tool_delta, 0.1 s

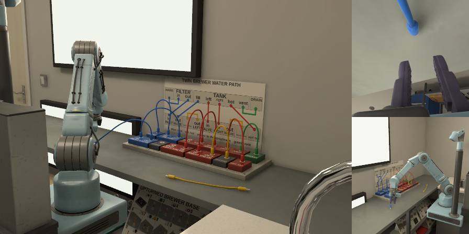R -414 404 1572, -27 94 19, 27 27 -93, 27. Base. Camera 474, 0 19 98, 100 -2 0

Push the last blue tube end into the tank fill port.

R517498522502501503500 B500500500
